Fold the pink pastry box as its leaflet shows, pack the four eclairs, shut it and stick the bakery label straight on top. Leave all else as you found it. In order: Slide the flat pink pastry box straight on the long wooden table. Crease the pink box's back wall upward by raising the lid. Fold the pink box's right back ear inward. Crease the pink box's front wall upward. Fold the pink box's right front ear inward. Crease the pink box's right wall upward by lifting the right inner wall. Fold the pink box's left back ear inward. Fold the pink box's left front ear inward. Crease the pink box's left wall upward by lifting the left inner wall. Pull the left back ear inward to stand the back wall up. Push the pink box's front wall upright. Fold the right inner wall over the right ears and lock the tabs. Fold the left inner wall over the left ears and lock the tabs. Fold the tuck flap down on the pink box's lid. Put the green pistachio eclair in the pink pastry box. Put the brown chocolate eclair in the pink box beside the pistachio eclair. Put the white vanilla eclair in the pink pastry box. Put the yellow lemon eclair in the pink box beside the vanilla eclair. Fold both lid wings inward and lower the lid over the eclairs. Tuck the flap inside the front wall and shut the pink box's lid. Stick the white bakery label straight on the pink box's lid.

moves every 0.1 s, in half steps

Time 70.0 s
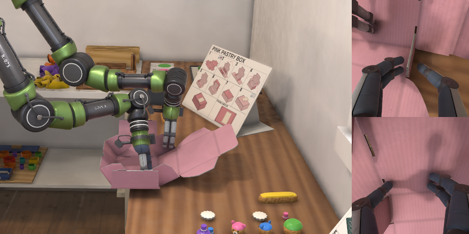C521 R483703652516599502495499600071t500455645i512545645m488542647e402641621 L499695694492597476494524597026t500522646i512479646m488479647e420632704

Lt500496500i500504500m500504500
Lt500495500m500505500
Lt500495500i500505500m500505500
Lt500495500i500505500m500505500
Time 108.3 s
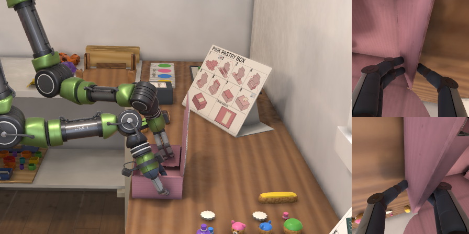C521 R499699619545585526486477596004t500488644i512510646m488509645e387647605 L500694673537592488501512599020t500518644i512480646m488483645e401641698

Lt500493498i500507498m500505499
Lt500492498i500508498m500506499
Lt500492497i500509498m500507498
L496504500501500494500i500508498
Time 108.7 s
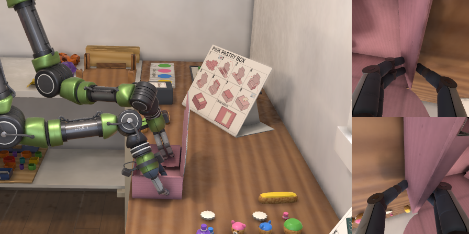C521 R499699619545585526486477596004t500488644i512510646m488509645e387647605 L500694673537592488501512599017t500517644i512481646m488484645e401641698

L491508501505500485500t500491497i500509498m500507498
L488514503509502477500t500492498i500508498m500506498
L483520504513502473500t500492497i500509497m500507497
L484526505515500471500t500490497i500509497m500508497
